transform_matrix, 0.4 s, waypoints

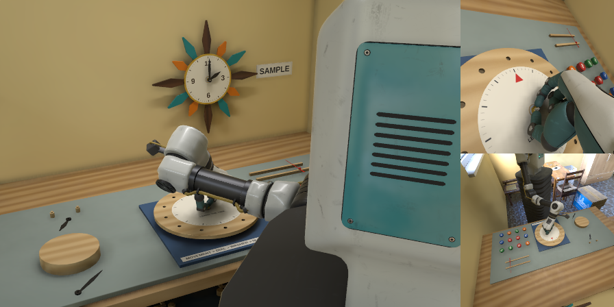R 417 -475 40, 0 0 -100, -12 -99 0, 1, tips 17 35 106, 20 57 108, 6 45 63, -11 43 56, -22 41 51. Base. Camera -18 464 590, 35 -86 -37, -93 -37 0
matrix: 0.993 -0.118 -0.001 0.417 -0.118 -0.993 0.001 -0.475 -0.001 -0.001 -1.000 0.040; gripper: 0.001; thumb: 0.017 0.035 0.106; index: 0.020 0.057 0.108; middle: 0.006 0.045 0.063; ring: -0.011 0.043 0.056; little: -0.022 0.041 0.051
base: 0.000 0.000 0.000

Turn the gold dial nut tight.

matrix: 0.542 -0.840 -0.008 0.418 -0.840 -0.542 -0.002 -0.471 -0.003 0.008 -1.000 0.040; gripper: 0.000; thumb: 0.019 0.042 0.102; index: 0.020 0.049 0.104
